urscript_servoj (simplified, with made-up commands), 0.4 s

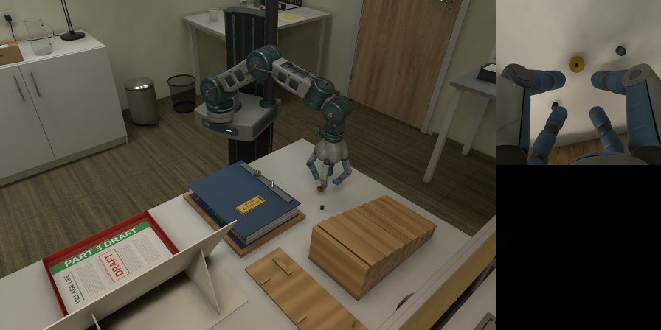R joints -30 -51 48 66 0 66 -15, 285 571 827, 0 0 -100, -10 100 0, 50, tips 0 -35 158, 35 0 158, 0 34 157, -35 0 157. Torso joints 509. Base. Camera 1258 832 1597, -69 -41 -59, -51 86 -1
servoj([-0.5176, -0.8893, 0.8312, 1.1563, 0.0008, 1.1513, -0.2618])
rq_move(176)
set_thumb([0.000, -0.035, 0.158])
set_index([0.035, 0.000, 0.158])
set_middle([0.000, 0.034, 0.157])
set_ring([-0.035, 0.000, 0.157])
set_torso([0.509])
set_base([0.000, 0.000, 0.0000])

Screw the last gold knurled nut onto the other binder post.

servoj([-0.4376, -1.0041, 0.8516, 1.2441, -0.0003, 1.0436, -0.2259])
rq_move(175)
set_index([0.035, 0.000, 0.157])
set_ring([-0.034, 0.000, 0.157])
set_base([0.000, 0.000, 0.0001])
